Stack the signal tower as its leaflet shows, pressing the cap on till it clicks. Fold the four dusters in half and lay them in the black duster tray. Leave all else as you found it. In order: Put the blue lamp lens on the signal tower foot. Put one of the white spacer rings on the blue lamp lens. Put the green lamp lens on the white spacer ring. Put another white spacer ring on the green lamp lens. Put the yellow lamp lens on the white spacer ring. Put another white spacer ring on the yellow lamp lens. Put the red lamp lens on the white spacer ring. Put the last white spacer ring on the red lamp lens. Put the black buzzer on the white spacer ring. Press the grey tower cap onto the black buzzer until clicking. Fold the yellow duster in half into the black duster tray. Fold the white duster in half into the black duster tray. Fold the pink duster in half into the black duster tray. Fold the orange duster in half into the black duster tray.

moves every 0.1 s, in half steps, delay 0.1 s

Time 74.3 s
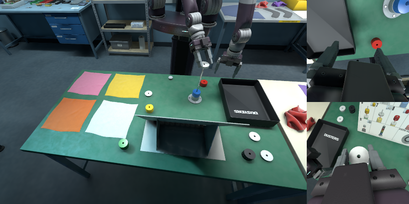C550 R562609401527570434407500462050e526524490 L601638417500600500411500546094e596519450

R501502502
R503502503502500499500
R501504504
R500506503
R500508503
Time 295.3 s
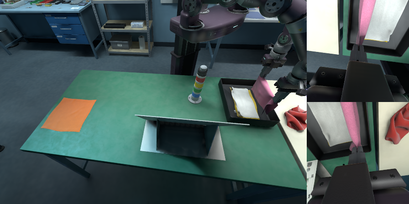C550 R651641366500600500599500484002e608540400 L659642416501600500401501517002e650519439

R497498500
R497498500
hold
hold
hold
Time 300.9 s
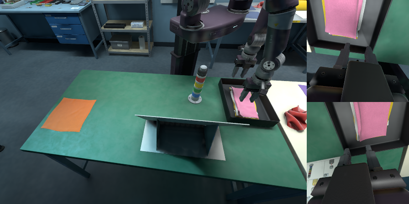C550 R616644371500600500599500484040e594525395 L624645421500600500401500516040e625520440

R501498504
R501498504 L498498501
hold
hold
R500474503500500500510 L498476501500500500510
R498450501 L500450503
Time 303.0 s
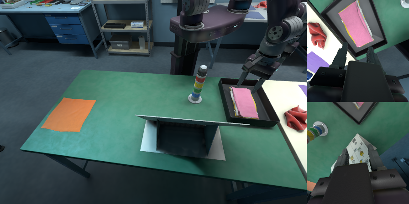C550 R591606353500600500561500421050e570498396 L631606384501600501439500580050e629507437

R478494472500518500500 L494496447497518500500
R489496488498510501500 L496498474
hold
hold
L500498503
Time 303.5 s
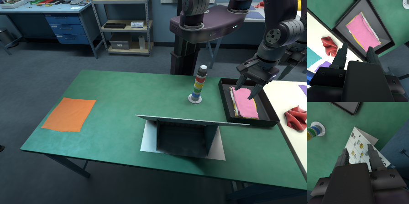C550 R586605347500600500551500414050e568499394 L629606374501600500449500586050e629511433

hold
B499497498
B498491494
B496484490
R493498501 B493478486
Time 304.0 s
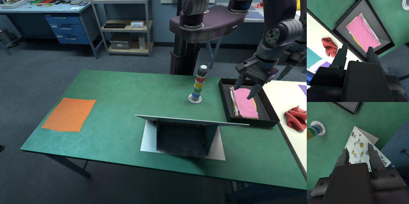C550 R584605347499600500550500414050e566499394 L628606373500600499449501586050e627511432

L493498501 B491472483
B490466479
B489461475
B487456471
B485451468
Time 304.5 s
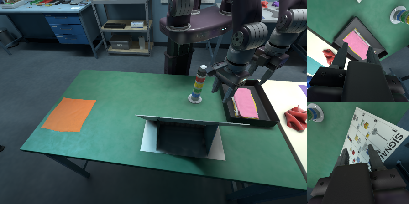C550 R558605343499600500544500410050e543499391 L603606366500600499456501590050e606511425

B483446466
B482443464
B481440461
B479436459
B479435458
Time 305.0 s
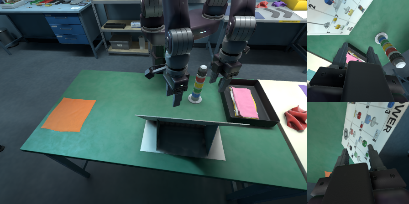C550 R508605340499600500532500405050e500499390 L556606357500600499468501595050e568510415

B479433457
R500498503 B478432456
B478431456
B478432456
B478433457
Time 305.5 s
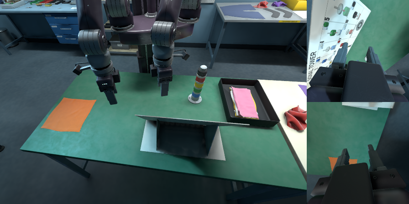C550 R448605346500600500516500401050e448499396 L498606355500600499484501599050e519511411

B479435458
R505496503500500500500 B480436459
B481439461
B482443463
B483447465
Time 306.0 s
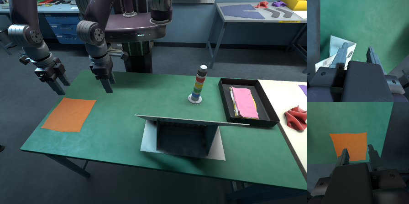C550 R391605361500600500500500400050e400499411 L442606362500600499499501600050e472511414

B485451468
B486455471
B488460475
B490465479
B491471482
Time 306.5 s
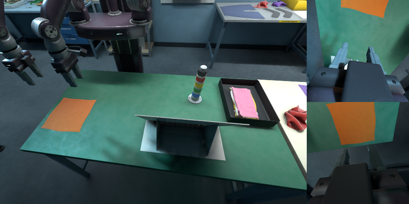C550 R351605378500600500488500401050e366499426 L402606373500600499511501599050e438511420

B493478485
B496484489
B498490494
hold
hold
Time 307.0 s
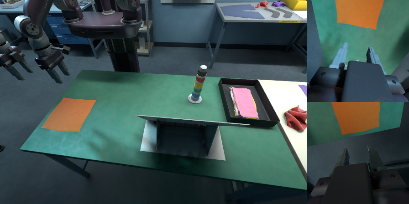C550 R335605386500600500483500401050e352499434 L385606379500600499516501599050e423511424

hold
R501498504
hold
hold
hold
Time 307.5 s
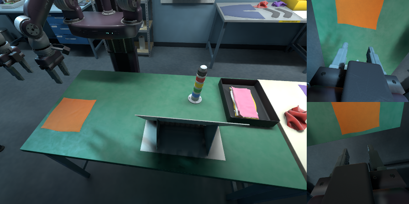C550 R335605386500600500484500401050e351499434 L385606379500600499516501599050e423511425

hold
R504502502 L504502502
R501520502 L501520502
R500542500 L500542500
R497566497 L497568497
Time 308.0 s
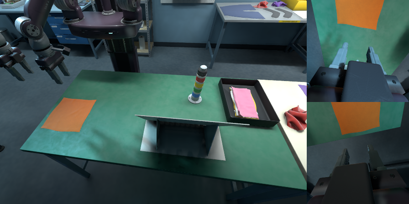C550 R335607386500600501484501401050e351500433 L385608379500600499516501599050e423512424

R496584495500498500500 L496584495500498500500
R497592497 L497590497
R499592498498498501500 L496592498498498501500
R499590498 L497592500
R499590498 L499592498
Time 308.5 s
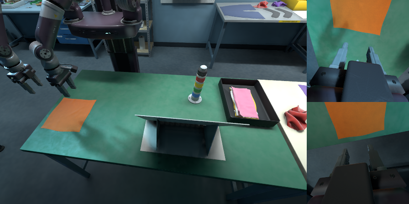C550 R333632385500600501485501401050e347520422 L383633377501600500515500599050e417532418

R497592497497498500500 L497592497498498501500
R497592497 L497592497
R497592497498498501500 L497592497
R499588496 L497588497
R500570497498498501500 L499570498498498501500
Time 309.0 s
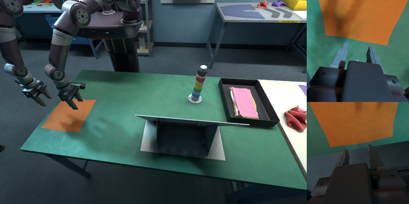C550 R332658384500600501486501401050e345543417 L382658376501600500514500599050e415555416

R500546500 L500548500
R500522500 L500524500
hold
hold
hold
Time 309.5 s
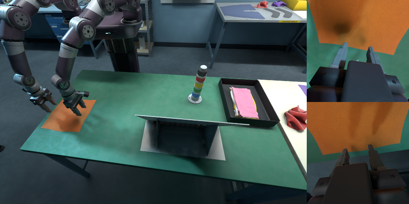C550 R332667384500600501487501401050e344549417 L382667376500600499513500599050e415563416

hold
hold
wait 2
R500510500 L504510507
R499522498 L505524512
R500526500 L505530509
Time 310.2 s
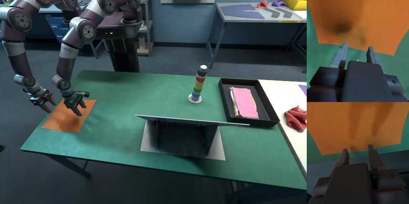C550 R332669383500600501487501401050e344550417 L382669377500600499513501599050e415564416

R500524500 L503528503
R501522502 L504522502
R503518503 L504518502
R501512502 L501512502
R503508503 L503508503
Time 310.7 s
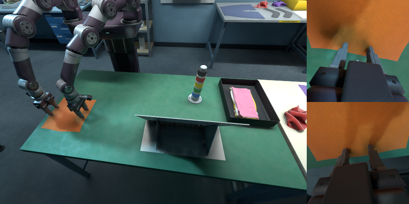C550 R331675383500600501487501401050e344558417 L382676377500600500513500599050e416571417

R501504502 L500504500
R501504502 L501504502
L501502502498500501497
L501502502500500500490
L503502500500500500500
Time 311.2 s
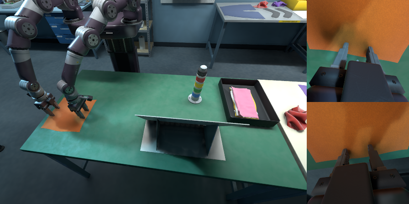C550 R331677383500600501487501401050e344560417 L382677377500600499513500599041e416574418

L503502500498500501509
hold
L503504503500500500500
hold
hold
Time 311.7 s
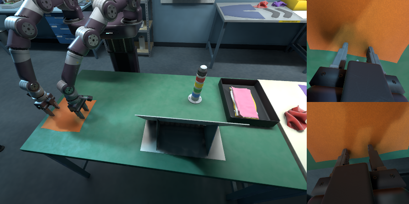C550 R331677383500600501487501401050e344560417 L382677377500600499513501599050e416574417

R501502502500500500495 L503502503500500500496
hold
hold
hold
R501502502498500501496 L503502500498500501496
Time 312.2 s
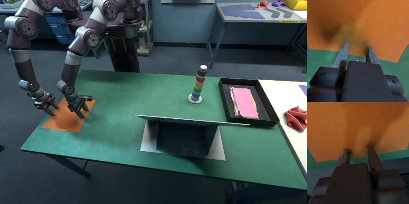C550 R331677383500600501487501401046e344560417 L382677377500600500513500599046e416574417

hold
hold
hold
R501502502500500500495 L501502502500500500495
hold
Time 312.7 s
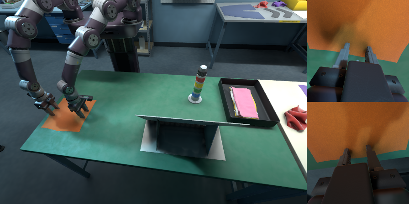C550 R331677383499600501487501401038e344560417 L382677377500600499513501599038e416574417

hold
hold
R503502500499500498496 L503502500498500501496
hold
hold
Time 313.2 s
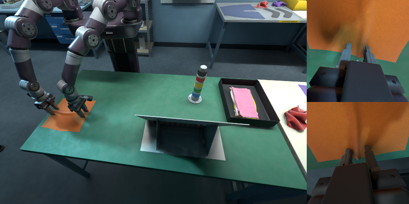C550 R331677383500600501487501401034e344560417 L382677377500600499513501599034e416574417

hold
R501502502500500500495 L501502502500500500495
hold
hold
hold
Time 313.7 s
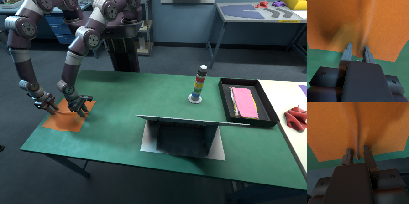C550 R331677383500600501487501401030e344560417 L382677377500600500513500599030e416574417

R503502500498500501496 L503502500500500500496
hold
hold
hold
R501502502500500500495 L501502502498500501495
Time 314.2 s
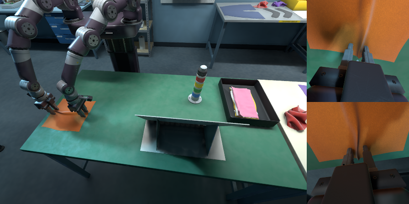C550 R331677383499600500487500401026e344560417 L382677377500600500513500599026e416574417

hold
hold
hold
R503502500499500498495 L504502502500500500496
hold
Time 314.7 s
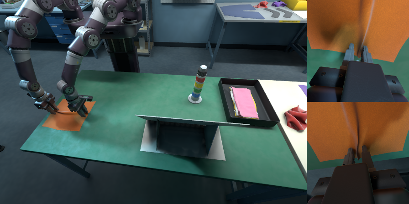C550 R331677383500600501487501401018e344560417 L382677377500600499513501599018e416574417

hold
hold
R501502502500500500496 L501502502500500500496
hold
hold
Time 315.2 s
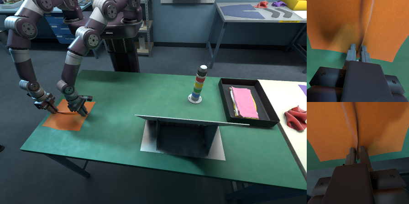C550 R331677383500600501487501401014e344560417 L382677377500600500513500599015e416574417

hold
R501502502500500500493 L504502502498500501493
R501502502500500500493 L504502502498500501493
R503502500500500500495 L503502500500500500495
hold
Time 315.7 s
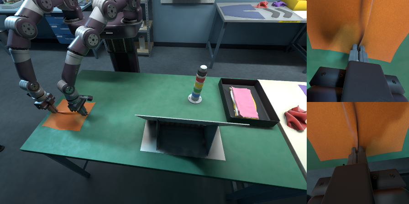C550 R331677383500600501487501401006e344560417 L382677377500600499513501599006e416574417

hold
hold
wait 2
R501484502 L503484500
R501466502 L503466500
R501444502 L503444503
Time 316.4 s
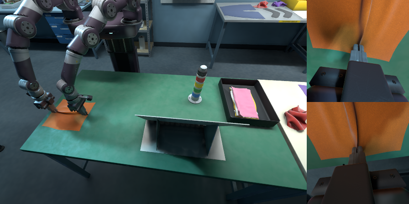C550 R331674383500600500487500401002e344558417 L382675377500600499513501599002e416572417

R503430503 L504430507
R503428503500500500500 L502426506
R503434503 L504432505
R503440500 L503440503
R503446500 L504446502
